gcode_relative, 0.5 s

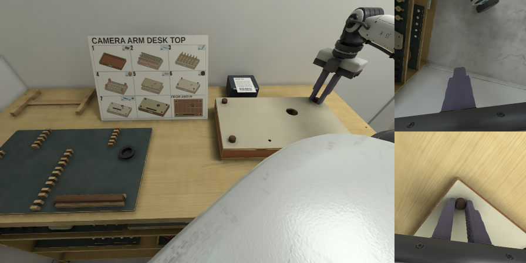R 232 -763 76, 0 1 -100, -98 19 0, 21. L 336 368 160, 0 0 -100, -95 31 0, 0. Base. Head -42 46. Camera 130 -53 465, 52 -47 -72, -67 -74 0

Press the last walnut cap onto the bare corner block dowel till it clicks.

T1 G91 G1 X0.1 Y0.1 Z-6.3 A0.0 B0.0 C0.0 S0.0
T2 G91 G1 X0.0 Y0.0 Z0.0 A0.0 B0.0 C0.0 S0.2
